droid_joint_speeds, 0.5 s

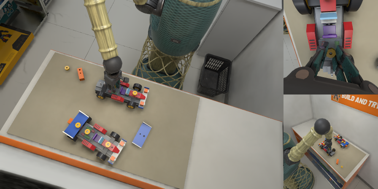R joints 153 27 9 130 -53 -36 154, 562 -271 85, 1 0 -100, 93 -36 1, 22. Torso joints 603. Base. Camera 1020 -96 1083, -42 -1 -91, -26 96 11

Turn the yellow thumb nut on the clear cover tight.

[0.00, 0.00, 0.00, 0.00, 0.00, 0.01, 0.00, 0.71, 0.000, 0.000, 0.000, 0.000]
